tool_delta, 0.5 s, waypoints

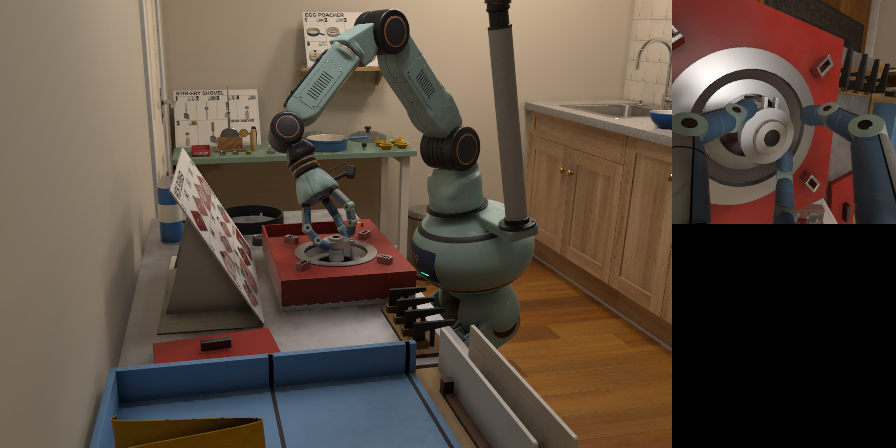R 12 423 1317, 47 80 -36, -21 -30 -93, 52, tips 0 -37 147, 22 13 144, -33 20 147. Base. Camera 535, 0 29 96, 100 0 0

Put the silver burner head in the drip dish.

R494495509499500500486t500507498i502501501m507491498 B500500500
